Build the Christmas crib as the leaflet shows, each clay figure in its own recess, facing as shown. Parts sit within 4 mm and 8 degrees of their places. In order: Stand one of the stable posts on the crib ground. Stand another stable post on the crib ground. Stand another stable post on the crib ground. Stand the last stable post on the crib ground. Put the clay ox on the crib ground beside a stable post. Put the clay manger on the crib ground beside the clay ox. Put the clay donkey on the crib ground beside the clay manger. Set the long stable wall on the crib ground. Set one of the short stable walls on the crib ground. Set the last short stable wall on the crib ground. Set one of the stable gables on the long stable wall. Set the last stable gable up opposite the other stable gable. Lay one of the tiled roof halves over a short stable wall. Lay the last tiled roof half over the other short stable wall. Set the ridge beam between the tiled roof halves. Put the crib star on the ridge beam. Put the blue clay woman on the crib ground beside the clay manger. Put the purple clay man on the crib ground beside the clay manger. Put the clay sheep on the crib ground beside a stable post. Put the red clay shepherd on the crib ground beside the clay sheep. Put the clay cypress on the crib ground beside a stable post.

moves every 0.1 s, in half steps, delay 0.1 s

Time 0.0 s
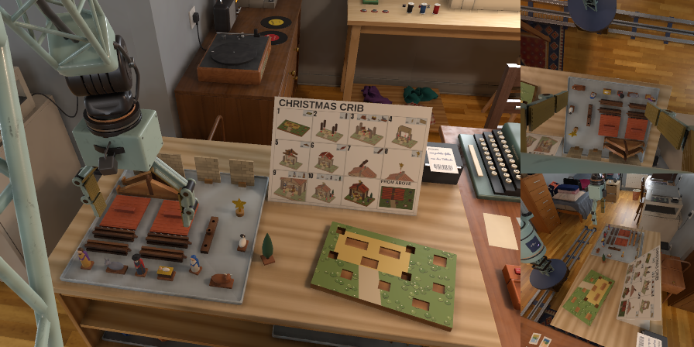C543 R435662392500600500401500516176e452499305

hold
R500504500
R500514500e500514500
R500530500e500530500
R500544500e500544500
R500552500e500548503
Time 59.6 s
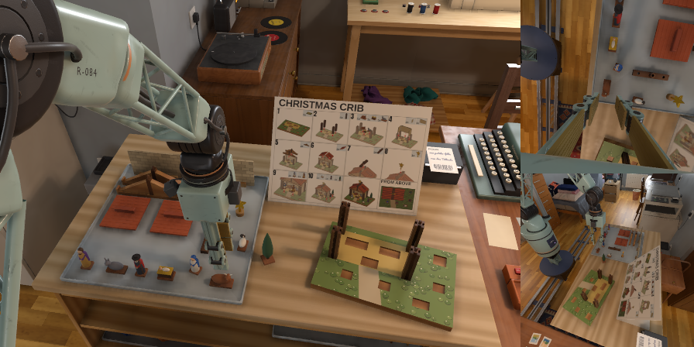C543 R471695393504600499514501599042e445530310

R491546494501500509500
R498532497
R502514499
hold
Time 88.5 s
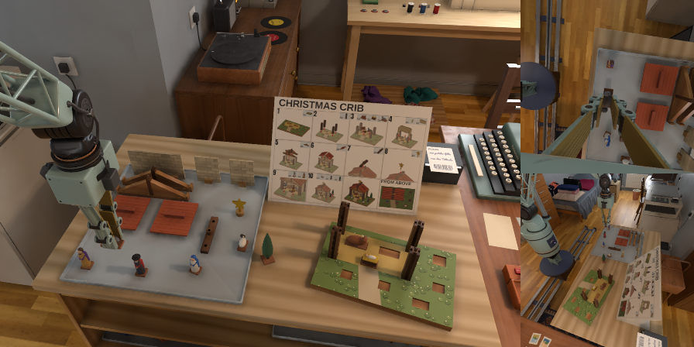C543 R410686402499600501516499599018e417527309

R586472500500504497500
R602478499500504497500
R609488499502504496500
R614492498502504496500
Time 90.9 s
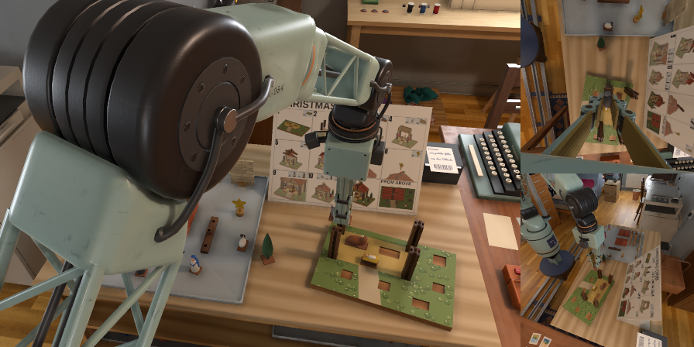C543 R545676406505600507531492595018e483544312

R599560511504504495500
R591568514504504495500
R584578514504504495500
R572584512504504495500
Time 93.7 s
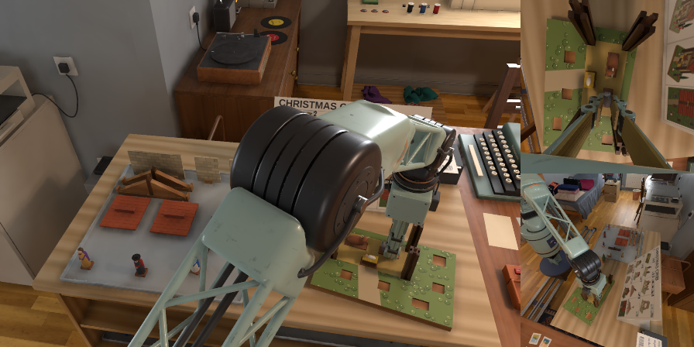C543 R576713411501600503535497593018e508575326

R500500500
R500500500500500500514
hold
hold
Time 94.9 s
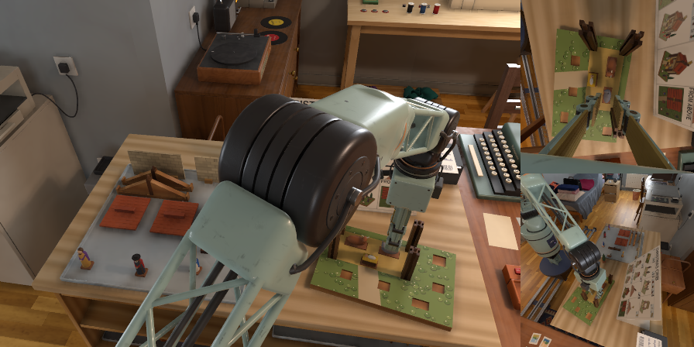C543 R574701411502600504535496593032e505570324

R444426532
R428426541498498501500
R416434547
R410444549498496501500
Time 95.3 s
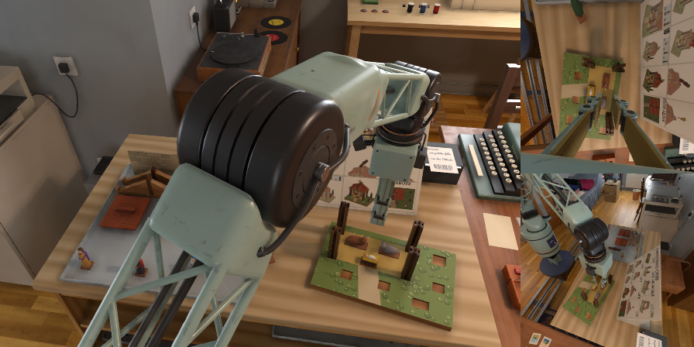C543 R562685418502600504535496594024e497563323

R405456550498496501500
R404464551500494503500
R402472552500494503500
R399478552
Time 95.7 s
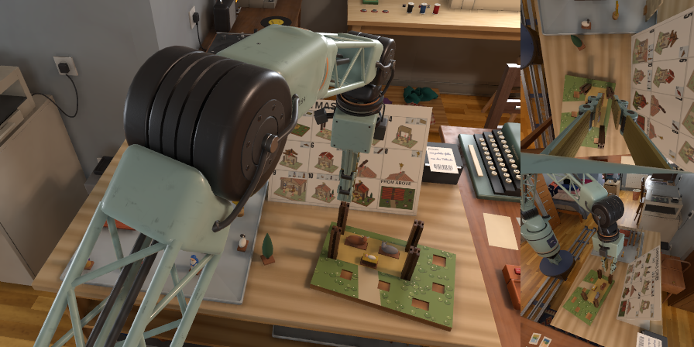C543 R540675429502600503531497595024e483558328

R395486550500496503500
R394490548500494503500
R395494550500494503500
R395500550500496503500
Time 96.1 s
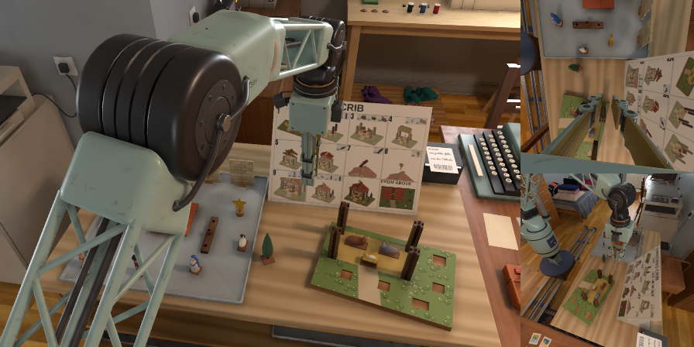C543 R521673438502600502528497596024e474557332

R394504548500496503500
R393506546500496503500
R393508546500494503500
R394510548
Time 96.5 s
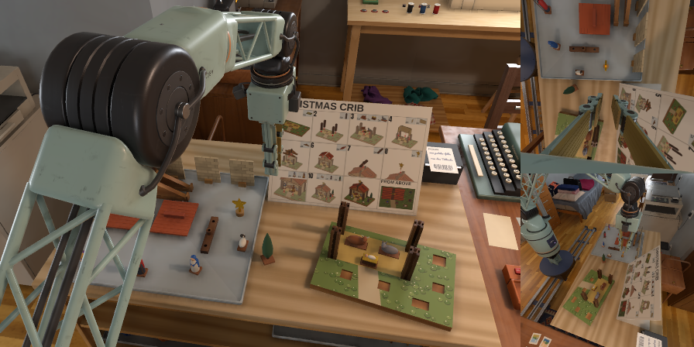C543 R497674449501600501525499597024e460560339

R394510548501496502500
R394510548501496502500
R394510548501494502500
R397514548500494503500
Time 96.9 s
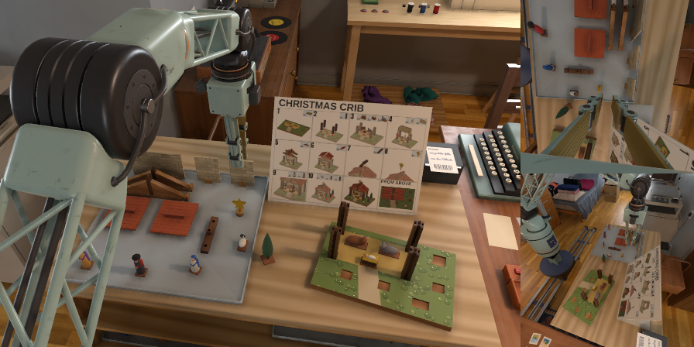C543 R477676458501600501523499597024e452562344

R397512548500494503500
R395510550
R395508550501496502500
R397508551501494502500
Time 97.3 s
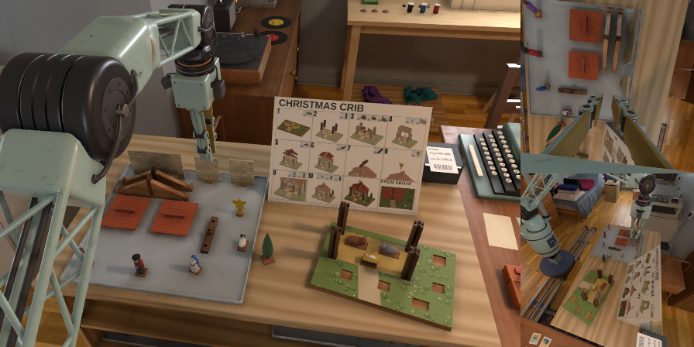C543 R453678469501600500519500598024e438572354

R398508553
R397506556501496502500
R397508556
R402510555
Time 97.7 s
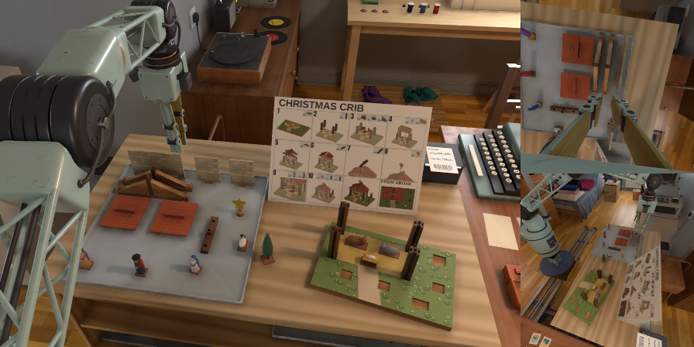C543 R432679480501600500516500599024e426585362

R414514548
R428516544502500503500
R449522531
R469524519
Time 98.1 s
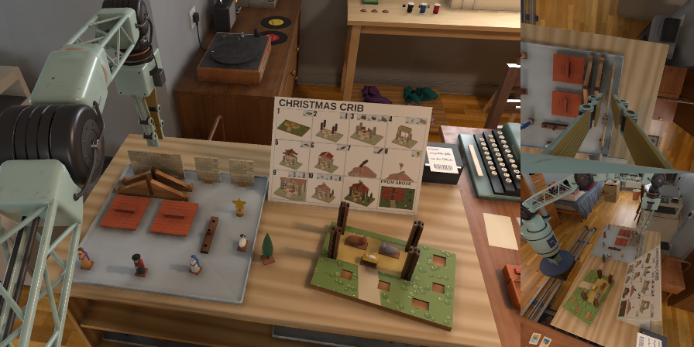C543 R416682488501600500516500599024e418600370

R487526509
R496528505
R500522503
hold
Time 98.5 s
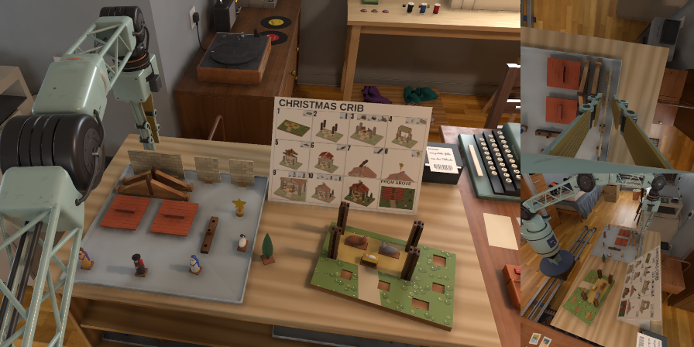C543 R414687489500600500516500599024e417603371

hold
hold
R500518500
R500540500499500498500
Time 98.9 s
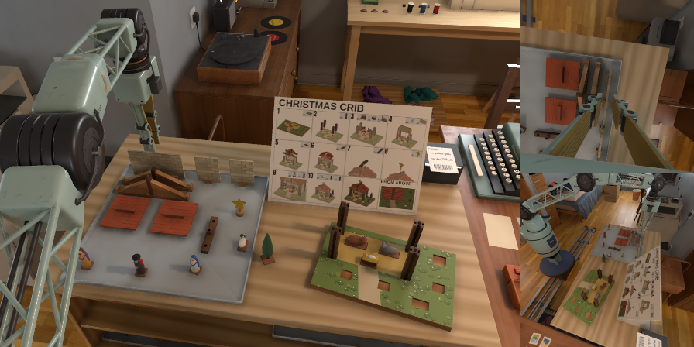C543 R414688489500600501516500599024e418602371

R500562500
R500572500
R500556500
R500538500
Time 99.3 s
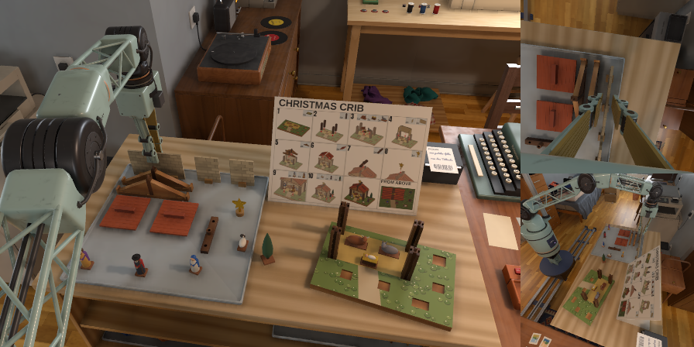C543 R414702489500600499516501599024e417606372

R500520500
R500512500
hold
hold
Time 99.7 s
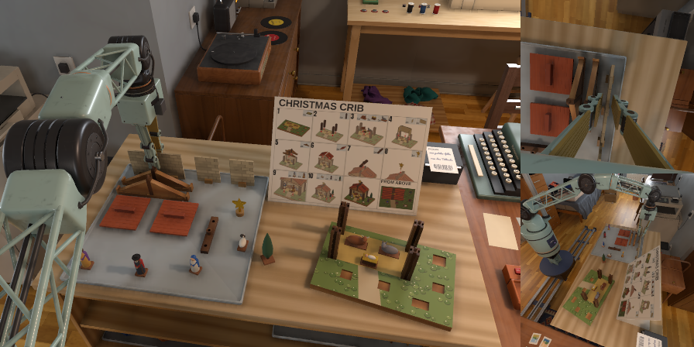C543 R414705489500600500516500599024e417606372

hold
R500500500500500500476
hold
hold
hold
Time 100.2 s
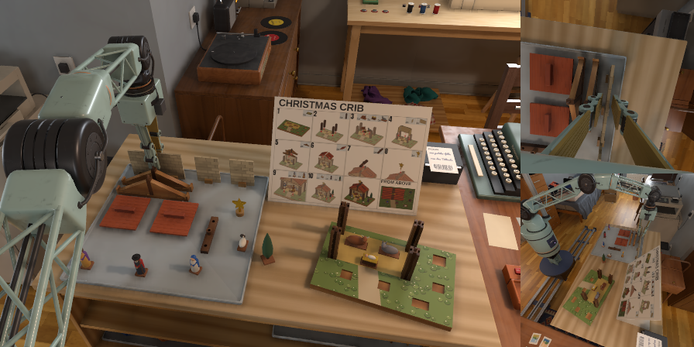C543 R414705489500600500516500599017e417606372

hold
hold
R500498500
R500492500
R500484500
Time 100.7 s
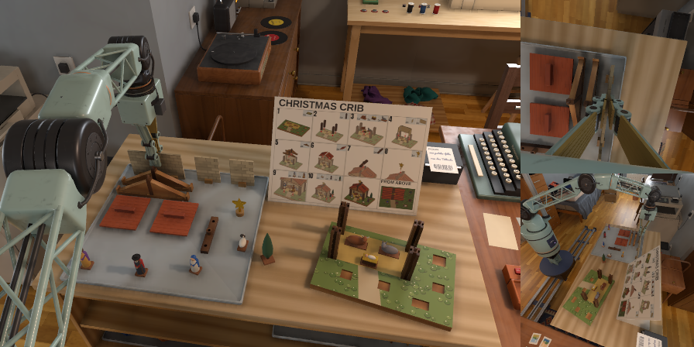C543 R414704489500600500516500599005e417606372

R500472500
R500466500
R500468500
R500476500
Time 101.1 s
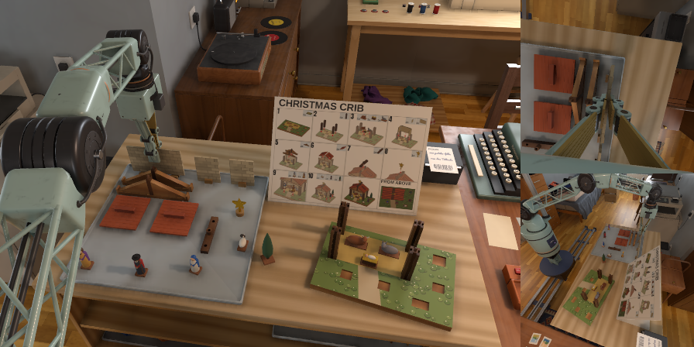C543 R414700489500600500516500599005e417604372

R500488500
hold
hold
hold
